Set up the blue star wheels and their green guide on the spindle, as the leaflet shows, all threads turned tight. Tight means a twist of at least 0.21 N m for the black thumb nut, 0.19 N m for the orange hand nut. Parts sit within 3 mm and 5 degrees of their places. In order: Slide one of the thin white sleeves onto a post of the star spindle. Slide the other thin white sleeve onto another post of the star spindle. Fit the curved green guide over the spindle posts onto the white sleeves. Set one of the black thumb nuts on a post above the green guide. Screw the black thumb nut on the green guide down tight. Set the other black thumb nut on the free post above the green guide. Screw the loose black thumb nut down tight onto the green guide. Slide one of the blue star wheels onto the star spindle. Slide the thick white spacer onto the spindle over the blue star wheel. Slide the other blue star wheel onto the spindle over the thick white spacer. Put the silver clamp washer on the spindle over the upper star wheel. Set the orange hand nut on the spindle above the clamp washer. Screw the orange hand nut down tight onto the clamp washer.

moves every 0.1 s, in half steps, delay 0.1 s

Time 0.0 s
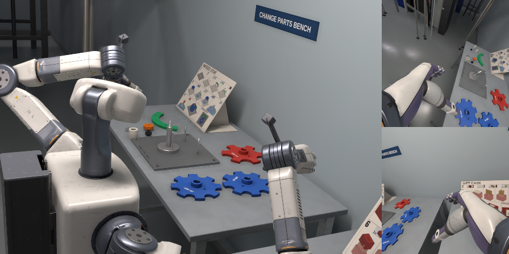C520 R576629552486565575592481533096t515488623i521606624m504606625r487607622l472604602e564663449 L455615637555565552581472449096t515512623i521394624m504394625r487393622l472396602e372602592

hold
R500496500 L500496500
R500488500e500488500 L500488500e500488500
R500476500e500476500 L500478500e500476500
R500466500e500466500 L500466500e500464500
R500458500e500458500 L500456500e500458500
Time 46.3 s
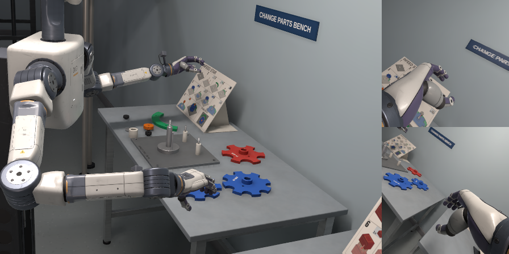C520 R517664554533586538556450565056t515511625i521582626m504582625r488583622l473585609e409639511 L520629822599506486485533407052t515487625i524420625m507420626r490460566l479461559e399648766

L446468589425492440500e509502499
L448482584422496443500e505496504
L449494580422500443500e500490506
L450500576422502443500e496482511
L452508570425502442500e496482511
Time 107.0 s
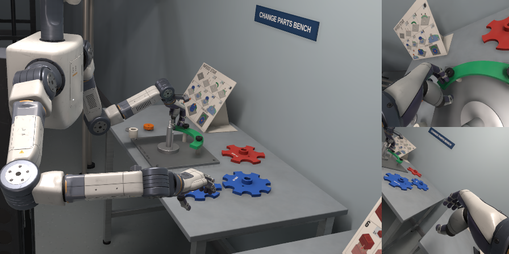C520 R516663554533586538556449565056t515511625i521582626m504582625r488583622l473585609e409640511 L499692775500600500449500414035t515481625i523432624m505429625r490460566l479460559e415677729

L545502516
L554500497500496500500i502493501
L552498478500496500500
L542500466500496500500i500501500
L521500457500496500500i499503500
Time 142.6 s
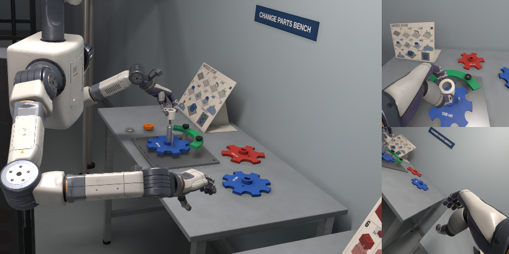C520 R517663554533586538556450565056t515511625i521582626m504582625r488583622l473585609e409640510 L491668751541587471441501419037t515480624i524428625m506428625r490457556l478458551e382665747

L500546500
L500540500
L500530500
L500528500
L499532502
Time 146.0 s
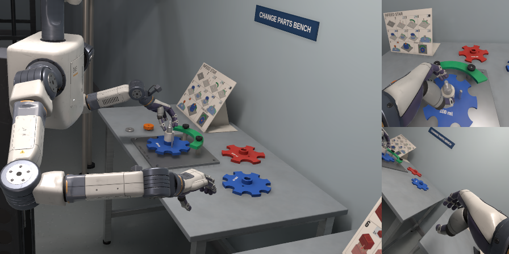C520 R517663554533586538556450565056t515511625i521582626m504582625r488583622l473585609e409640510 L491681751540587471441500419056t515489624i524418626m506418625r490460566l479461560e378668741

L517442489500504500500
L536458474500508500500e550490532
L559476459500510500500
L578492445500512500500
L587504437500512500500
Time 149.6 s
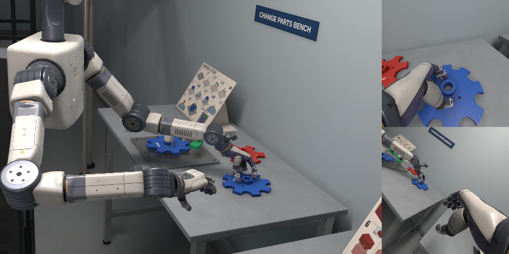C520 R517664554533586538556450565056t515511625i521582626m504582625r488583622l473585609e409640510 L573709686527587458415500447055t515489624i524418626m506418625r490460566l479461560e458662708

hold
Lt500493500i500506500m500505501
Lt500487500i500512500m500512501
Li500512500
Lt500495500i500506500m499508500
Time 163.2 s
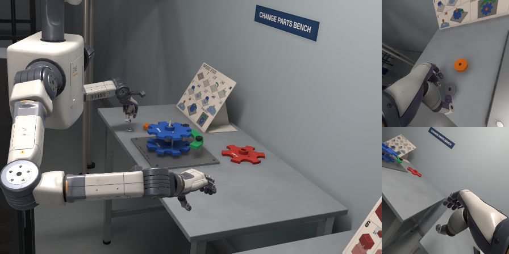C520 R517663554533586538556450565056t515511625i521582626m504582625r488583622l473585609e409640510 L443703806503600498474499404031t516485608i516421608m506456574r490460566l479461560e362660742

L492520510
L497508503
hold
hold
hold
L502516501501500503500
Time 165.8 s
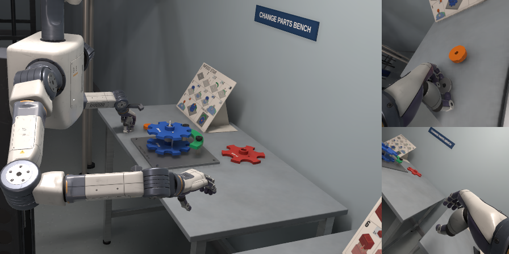C520 R517663554533586538556450565056t515511625i521582626m504582625r488583622l473585609e409639511 L441718808500600500472500404023t517479607i516426607m506456568r490460560l479460555e364662740

L500500500t500485495i503516494m500500497r500499497l500499498
L502492501t500486495m500500497l500499498
L503478497500502500500m500499498
L510456489500506500500i502515494m500499498r499499499l500499499
L521440476500508500500t500486496l500499499
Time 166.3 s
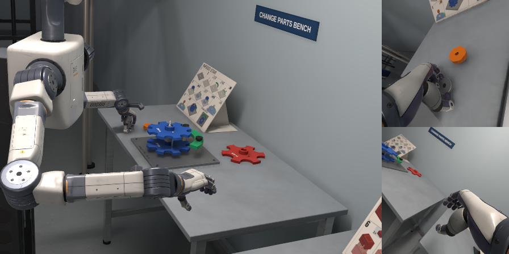C520 R517663554533586538556450565056t515511625i521582626m504582625r488583622l473585609e409640510 L441716808500600500472500404023t517479607i517426607m506456564r490459557l479459552e363661741

L537428460500512500500i502514495r499499499
L548426447500516500500t500487496r500498499
L556430437498518499500e510488525
L560436432498516499500e520490528
L560440430500516500500
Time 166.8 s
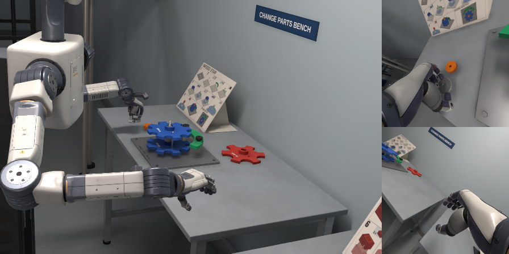C520 R517664554533586538556450565056t515511625i521582626m504582625r488583622l473585609e409640510 L453697795500600500459500409024t517480607i516426607m506455563r490457556l478458551e365658746

L563444429500516500500
L563448427497518501500
L565450427497518501500
L566454425498518499500
L569456424500518500500
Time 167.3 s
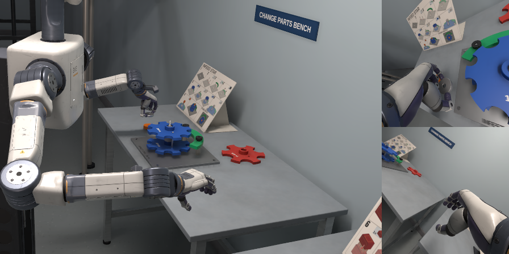C520 R517663554533586538556450565056t515511625i521582626m504582625r488583622l473585609e409639510 L467685778499600500447500415024t517480607i516426607m506455563r490457556l478458551e374658752

L569458422500518500500e574492532
L569462424498518499500e579490529
L563472427498518499500e575492522
L556484435498518499500
L542498453498516499500
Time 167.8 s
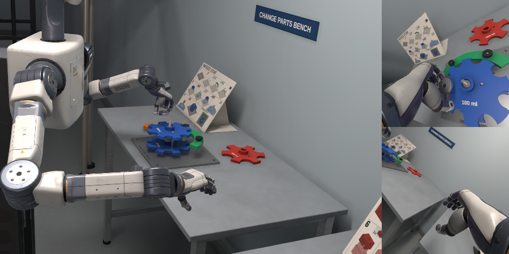C520 R517664554533586538556450566056t515511625i521582626m504582625r488583622l473585609e409639510 L485675758500600500434500425024t517480607i516426607m506455563r490457556l478458551e393657759

L528510469498512499500
L511512487
L501510496
L500506500
L500504500
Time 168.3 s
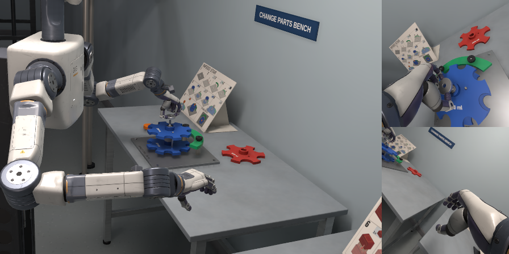C520 R517663554533586538556450565056t515511625i521582626m504582625r488583622l473585609e409639510 L491676751500600500428500430024t517480607i516426607m506455563r490457556l478458551e399657759

hold
hold
hold
L500506500
L499512502
L499512502
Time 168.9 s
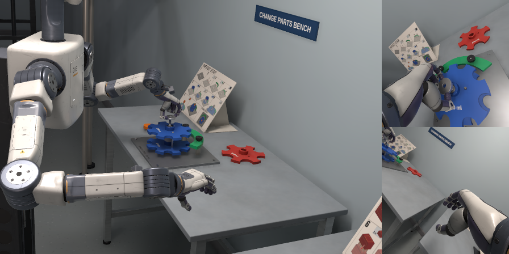C520 R517663554533586538556450565056t515511625i521582626m504582625r488583622l473585609e409639510 L491677751500600499428500430024t517480607i516426607m506455563r490457556l478458551e399658759

L500508500
L500510500
L500514500
L498522499
L498530499
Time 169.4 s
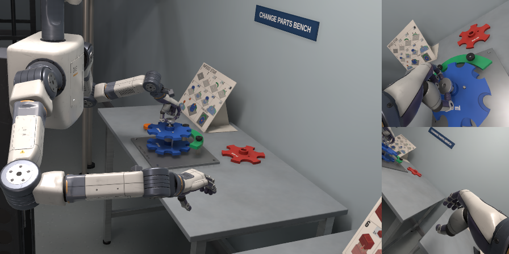C520 R517663554533586538556450565056t515511625i521582626m504582625r488583622l473585609e409639511 L491681751500600499428500430024t517480607i516426607m506455563r490457556l478458551e397658758

L500526500
L500516500
L501506498
hold
hold
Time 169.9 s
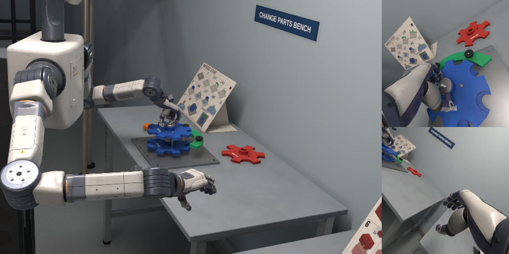C520 R517663554533586538556450565056t515511625i521582626m504582625r488583622l473585609e409639511 L491686751500600499428500430024t517480607i516426607m506455563r490457556l478458551e396660756

L500504500t500493498i501508498
Lt500500501i500501500
Lt500502500i500498500
L500502500t498504501i499496500
Lt498506501i499495502m500500502r500501502l500501501
Lt499505501i499495502m500503505r500504504l501503503
Lt501502501i500498501m500500508r500501505l501502505
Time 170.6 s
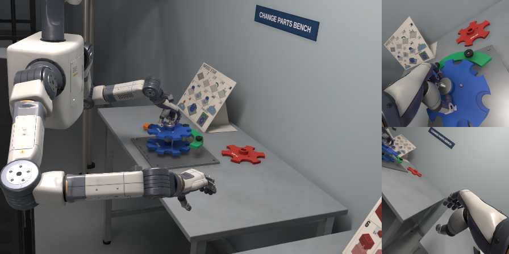C520 R517663554533586538556450565056t515511625i521582626m504582625r488583622l473585609e409639511 L491686751500600499428500430032t515485608i516421609m506455563r490457557l478459551e396660756

Lm500501508r500501503
L503494499m500499512r500499504l500500502
L503482499m500499511r500500503l500500502
L502464501r500499503
L500448500m500499504r500500502l500500502
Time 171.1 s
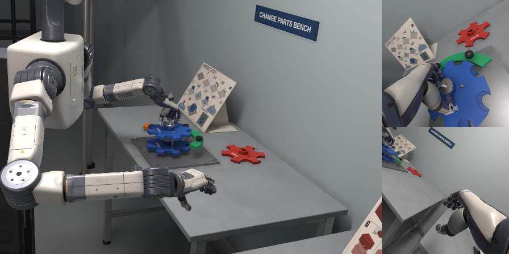C520 R517663554533586538556450565056t515511625i521582626m504582625r488583622l473585609e409640511 L491683751500600499428500430033t516486608i516420609m506456578r490459563l478461557e396660756

L500446500m500500498r500500502l500500502e521482520
L500456500m500501495
L499474502m500501495r500501501l501500502
Lr500501501
L500498500
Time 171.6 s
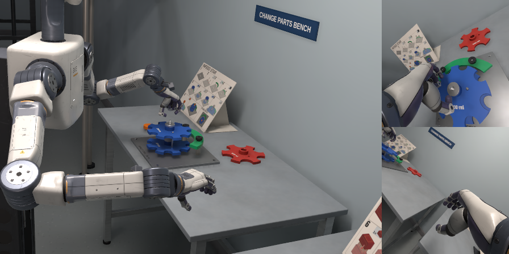C520 R517663554533586538556450565056t515511625i521582626m504582625r488583622l473585609e409640510 L491673751500600499428500430033t516486608i516420609m506457575r490459566l479461560e400656760

Lm500500499
hold
Lt500500501i500499502m500500501
Lt501504507i500494509m499499511
Lt502512514i502484515m499486535
Lt500521513i505478512m499463546
Lt498520507i507483505m501443536
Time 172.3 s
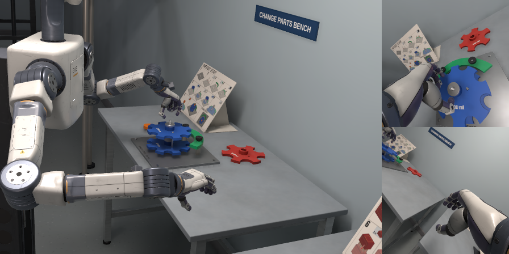C520 R517663554533586538556450565056t515511625i521582626m504582625r488583622l473585609e409640510 L491673751500600499428500430050t517494619i516407622m505451599r490460566l479461560e400656760

Lt499513502i505493501m501457516
Lt499505500i503498500m501474502
Lt500503500m501488500
hold
Lt500501500
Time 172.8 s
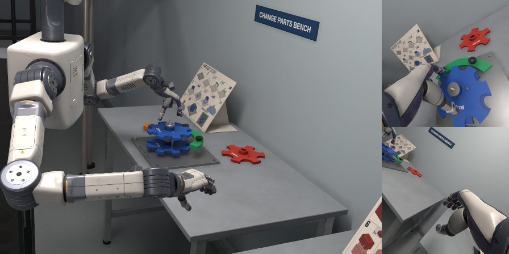C520 R517663554533586538556450565056t515511625i521582626m504582625r488583622l473585609e409640510 L491673751500600499428500430096t515512623i523394624m506395626r490460566l479461560e400656760

L499496502503500499500t500486502i501511501m500511500
L495490507506500494500t499485502i501512501
L489488519513500486500t500487501i500512500m500510499
L479492537520500479500i500509500m500511500
L470504555524500474500t500495500i500505500m500505500
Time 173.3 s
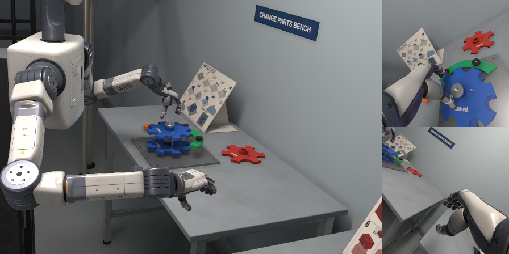C520 R517664554533586538556450565056t515511625i521582626m504582625r488583622l473585609e409640510 L490671754507600506429509431076t515498625i524408625m507406625r490460566l479461560e397656760

L462514574526500473500t500500498i500504500m500505500
L457524589526500475500t499499498m500503500
L454532596522500480500t500502500i500504500m500505500l500500499e393490461
L453538598513500486500t500489500i499508500m500509499r500500498l500500498e415482471
L455540599t500496500i500502500m500502500r499500500l500500499e439476485
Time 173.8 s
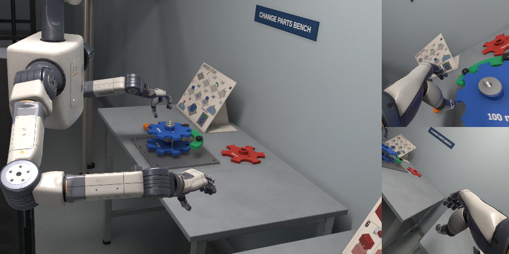C520 R516663554533586538556450565056t515511625i521582626m504582625r488583622l473585609e409640510 L480676776527593526433537436065t515495625i524415625m506415626r490460566l479461559e371655753

L458544602499500502500t500488499i500503500m500503499r500500498l500500498e461468503
L461544601492500510500t500504500i501495500m500495501r500500501l500500501e478454526
L462548599484498516500i500496500m500496500e494440547
L465550594478498522500e512432557
L470550587476500526500e527448552
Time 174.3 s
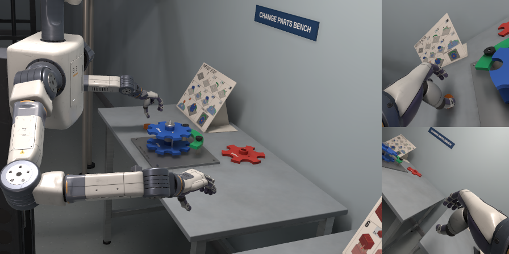C520 R516664554533586538556450565056t515511625i521582626m504582625r488583622l473585609e409640510 L469688802520596519431528433062t515491625i524414626m507414625r490460566l479461559e361645756

L474548574476500526500e538464543
L482542553480500523500e538482530
L491530531483500518500e534494518
L497520514490500509500
L499510504496498505500
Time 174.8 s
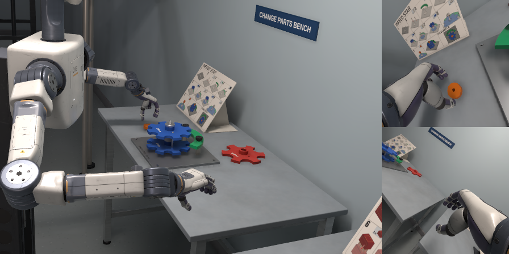C520 R517663554533586538556450565056t515511625i521582626m504582625r488583622l473585609e409639511 L464699816501600501428501431064t515493625i523414625m507414625r490460566l479461559e370636766

hold
L501500498500500500500
L500500500
hold
hold
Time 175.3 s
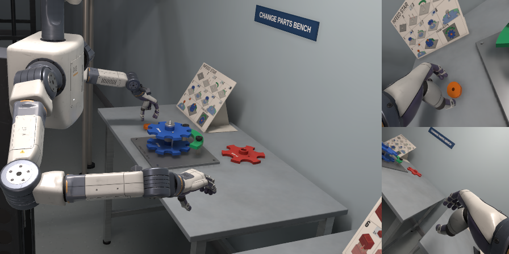C520 R517663554533586538556450565056t515511625i521582626m504582625r488583622l473585609e409639511 L464700816500600500428500431064t515493625i523414625m507414625r490460566l479461559e371636767

L500516500502500501500
L500534500504500501500
L500542500
L500542500
L500536500
L498526499
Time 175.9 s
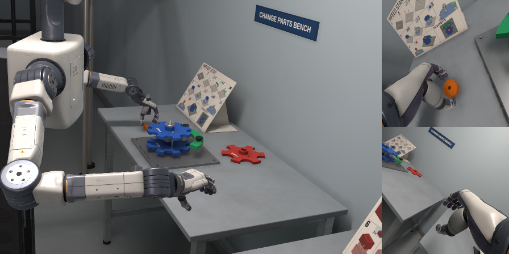C520 R517664554533586538556450565056t515511625i521582626m504582625r488583622l473585609e409639511 L464707816500600501428501431064t515493625i523414625m507414625r490460566l479461559e372639766

L500512500
hold
hold
Lt500496499i500505500m500506500
Lt500490499i500512500m500512500
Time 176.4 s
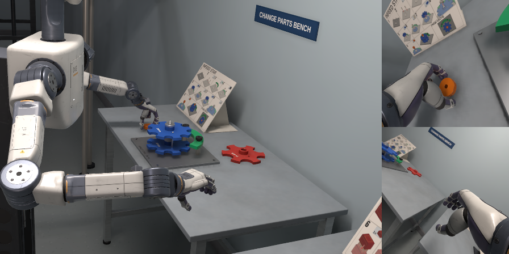C520 R517663554533586538556450565056t515511625i521582626m504582625r488583622l473585609e409639511 L464711816500600502428501431062t515492625i523415625m507415625r490460566l479461559e373641765

Lt500489500
Lt500495500i500502500m500502500
Lt501484498i499506499m500506498r500500498l500500498
Lt502470493i499513497m499513496r500500497l501500497
Lt503466490i499517496m499517495
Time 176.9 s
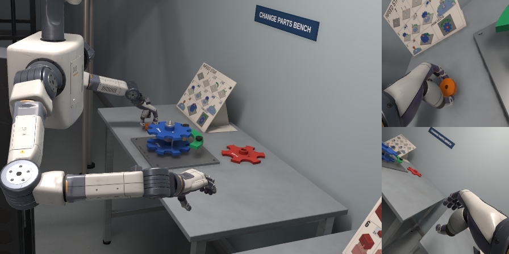C520 R517663554533586538556450565056t515511625i521582626m504582625r488583622l473585609e409639511 L464711816500600502428501431045t515483624i523423625m507423625r490460565l478461558e373641765

Lt502470492i499516497m499515496r500500497l501499497
Lt502472493m500515496r500500497
Lt502476495i499513498m500513497l500500498
Lt502480496i499511499m500510498r500500497l500500498
L500498500t501486497i499508499m500508498l500500498
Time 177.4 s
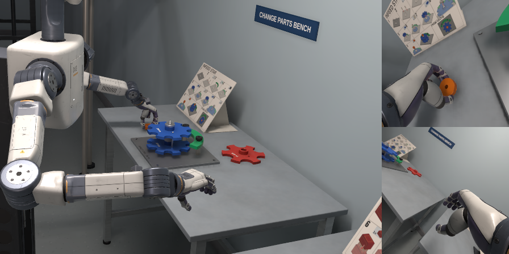C520 R517663554533586538556450565056t515511625i521582626m504582625r488583622l473585609e409639511 L464711816500600502428501431044t515482624i524423625m506424625r490460561l479460555e373641765

L501490498t501488498i499507499m500506499r500499497l500499498
L502478494t501490499i499506499l500499498
L508460482i499507499
L516446465t501486498m500507498r500499499l500499499
L523434445t501484498i499508499l500499499
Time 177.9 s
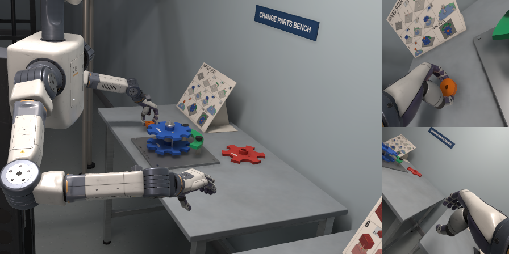C520 R517663554533586538556450565056t515511625i521582626m504582625r488583622l473585609e409639511 L465703812500600502428501431045t515484624i524424625m506424625r490459557l478459552e371639765

L528428431t501484497m500507498r499499499e494488504
L532428424498500499500r499499499
L534432421
L534436421
L536436419
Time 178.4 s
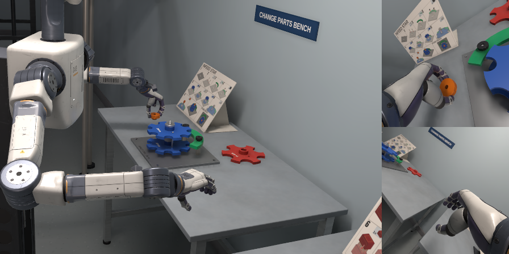C520 R517663554533586538556450565056t515511625i521582626m504582625r488583622l473585609e409639511 L473685793501600501428501430045t515484624i524424625m506424625r490458556l478458551e372638767

L537440418497500501500e535484523
L538442416e541478527
L536444413e550476528
L536446413498500499500e556474528
L539452412e568464530
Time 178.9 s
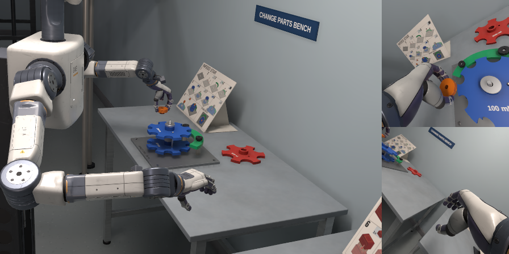C520 R517664554533586538556450565056t515511625i521582626m504582625r488583622l473585609e409639510 L483670771501600500428501430045t515484624i524424625m506424625r490458556l478458551e384633773

L540460410e580450532
L536478419498500499500e577440529
L529496436e564440522
L517514457e544456513
L508524477e523472508
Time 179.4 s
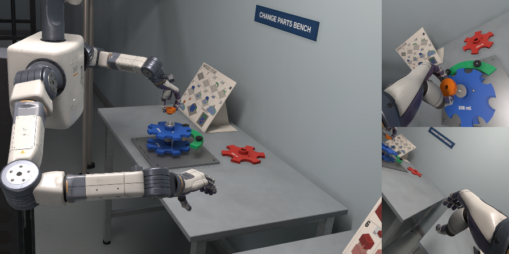C520 R517664554533586538556450565056t515511625i521582626m504582625r488583622l473585609e409639510 L491665753501600500429501430045t515484624i524424625m506424625r490458556l478458551e399621779

L503522492e509488503
L503514499e502498501
Le500502500
L500502500498500499500
hold
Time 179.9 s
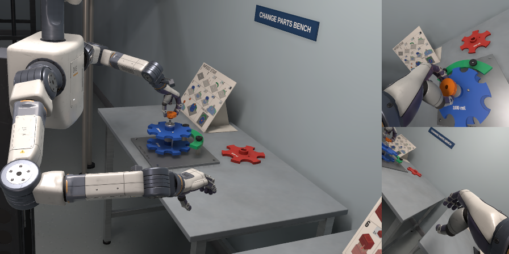C520 R517664554533586538556450565056t515511625i521582626m504582625r488583622l473585609e409639510 L491669751501600499429500430045t515484624i524424625m506424625r490458556l478458551e403617780

hold
hold
hold
L503502499502500501500
L503506499503500503500
L503506499506500502500
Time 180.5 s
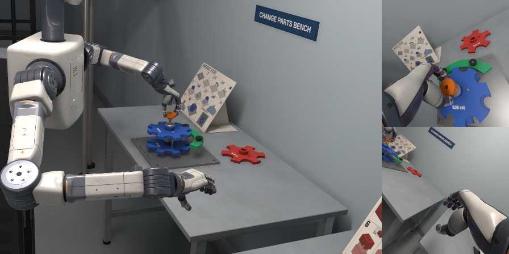C520 R517663554533586538556450565056t515511625i521582626m504582625r488583622l473585609e409640510 L491670751501600500429500430045t515484624i524424625m506424625r490458556l478458551e403618780

L500508500504500501500
L500508500
L500508500
L500510500e504492501
L500512500e504496499
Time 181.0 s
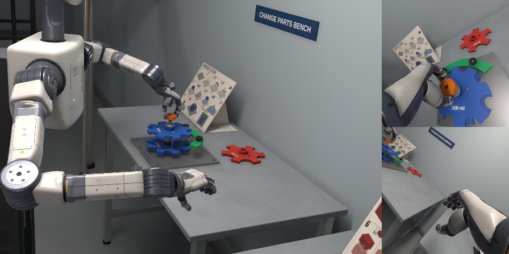C520 R516663554533586538556450565056t515511625i521582626m504582625r488583622l473585609e409640510 L492672751500600502429501430045t515484624i524424625m506424625r490458556l478458551e405614780

L500514500e503500499
L501510498t502484498r500499500
L501506498
hold
hold
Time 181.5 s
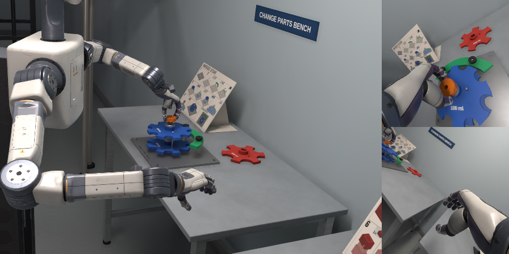C520 R516663554533586538556450565056t515511625i521582626m504582625r488583622l473585609e409639511 L492674751500600502429501430045t515483624i523424625m506424625r490457556l478458551e406614780

hold
L499502497500518500500e478518497
L499502497500534500500e458534494
L499502497500540500500
L499502497500540500500
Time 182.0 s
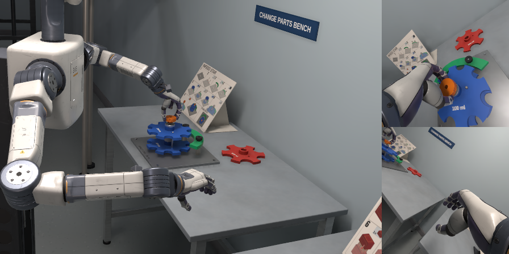C520 R516663554533586538556450565056t515511625i521582626m504582625r488583622l473585609e409640510 L492674751500600502417501444045t515483624i523424626m506424625r490457556l478458551e399619779

L499502497500540500500
L499502497500538500500t502489498i499506499m500506499
L501502498500526500500t501496500i500502500m500502500
Lt500501500i500499500m500499500
Lt500503500i500497500m500497500
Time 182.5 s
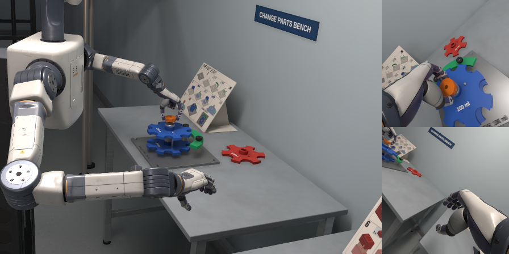C520 R516663554533586538556450565056t515511625i521582626m504582625r488583622l473585609e409640510 L492674751500600502406501467046t515484624i523423626m506424625r490457556l478458551e393623778

L499502497t500505500i500495500m500495500
Lt500507500i500493500m500492500r500502503l500502504
Lt500505500i500495500r500501503l500501503
Lt500502500m500497500r500502506l501502506
L499500497l501500503
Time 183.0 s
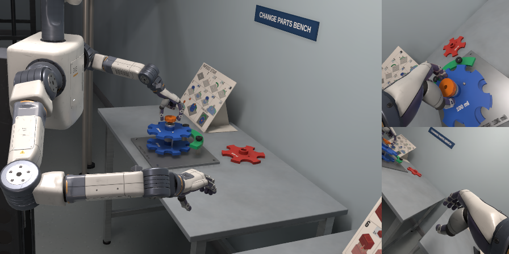C520 R517663554533586538556450565056t515511625i521582626m504582625r488583622l473585609e409640510 L491675751500600502406501467061t515491624i523416626m506415625r490458559l478459554e392623778

L497500478498500499500r500500502l500500503
L494500456496500501500r500500502l500500502
L481500445497498501500r500500502e514492503
L468500447m501502500e500498500
L450500466500496500500m501505500r500500502l501500501e467520491
